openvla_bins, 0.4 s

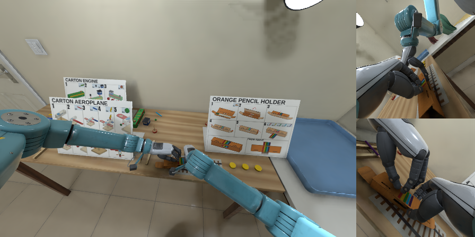R 46 207 579, 0 72 70, -3 -70 72, 31, tips 15 27 123, 21 72 125, 4 73 125. L -12 191 558, 50 63 59, -86 40 31, 3, tips 16 -38 124, 21 -55 125, 4 -56 125. Base. Head 3 41. Camera 569, 0 -75 -66

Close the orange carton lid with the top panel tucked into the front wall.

128 128 128 128 128 128 50 127 123 130 128 132 129 128 129 128 128 129 129 128 128 128 29 128 128 128 128 128 128 128 128 128 128 128 128 128 128
